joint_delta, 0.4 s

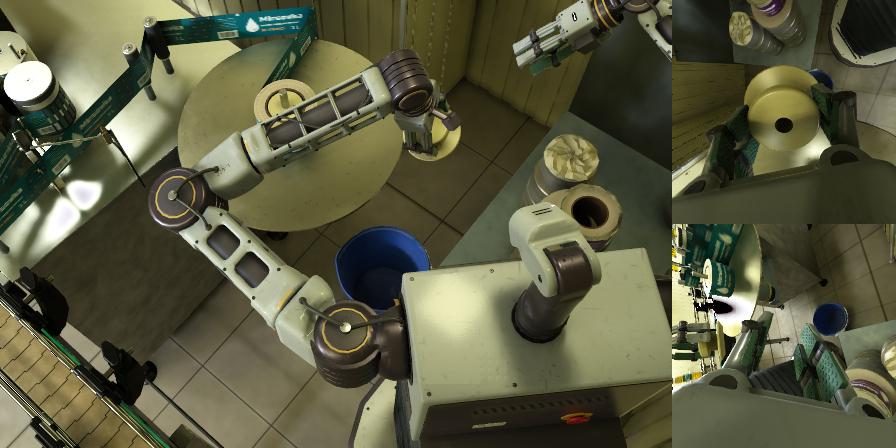R joints 66 49 -53 89 -68 80 31, 625 -161 1124, 1 73 -68, 7 -68 -73, 40. L joints 86 47 -70 123 89 -88 142, 477 64 1139, 20 -26 -94, -89 36 -29, 76. Torso joints 383. Camera -253 246 2289, 43 1 -90, -9 -99 -5

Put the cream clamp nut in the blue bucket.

R506498498497498506505500 L434503435592368611421486 T499
